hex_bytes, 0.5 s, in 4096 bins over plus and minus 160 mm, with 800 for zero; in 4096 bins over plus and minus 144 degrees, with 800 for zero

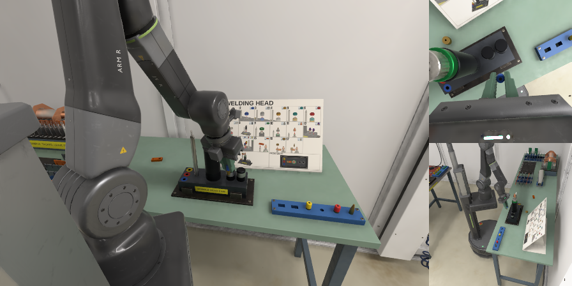R 23 351 509, 19 94 27, 82 0 -57, 14. Base. Camera 504, -3 46 89, 100 6 0

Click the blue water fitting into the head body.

7126027497CB8038A2FFF800800800
